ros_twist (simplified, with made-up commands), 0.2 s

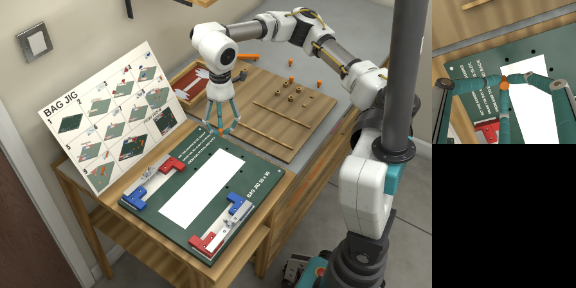R 517 -53 109, -1 -1 -100, -62 78 0, 11, tips 0 -11 199, 10 6 199, -11 7 199. Base. Camera 56 705 1004, 36 -57 -73, -85 -53 -1

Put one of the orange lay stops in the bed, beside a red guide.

twist: {linear: {x: 0.061, y: 0.247, z: -0.011}, angular: {x: 0.00, y: -0.01, z: 0.09}}
gripper: {position: 0.000}
thumb: {thumb_x: 0.000, thumb_y: 0.000, thumb_z: 0.000}
index: {index_x: 0.000, index_y: 0.000, index_z: 0.000}
middle: {middle_x: 0.000, middle_y: 0.000, middle_z: 0.000}
cmd_vel: {linear: {x: 0.000, y: 0.000}, angular: {z: 0.00}}
